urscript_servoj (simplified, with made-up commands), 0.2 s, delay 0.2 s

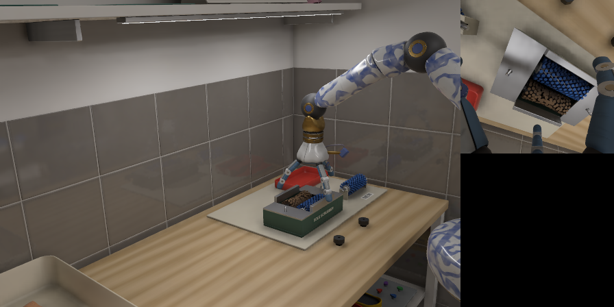R joints 16 47 23 81 -20 56 -82, 610 -16 89, 1 1 -100, -6 100 0, 142, tips 0 -112 126, 84 48 139, -84 48 139. Torso joints 525. Base. Camera -127 1042 586, 69 -67 -28, -71 -70 -4
servoj([0.2869, 0.8197, 0.4047, 1.4085, -0.3483, 0.9755, -1.4358])
rq_move(0)
set_thumb([0.000, -0.112, 0.126])
set_index([0.084, 0.048, 0.139])
set_middle([-0.084, 0.048, 0.139])
set_torso([0.525])
set_base([0.000, 0.000, 0.0000])

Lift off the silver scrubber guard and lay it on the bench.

servoj([0.2817, 0.8400, 0.3970, 1.4130, -0.3555, 0.9488, -1.4302])
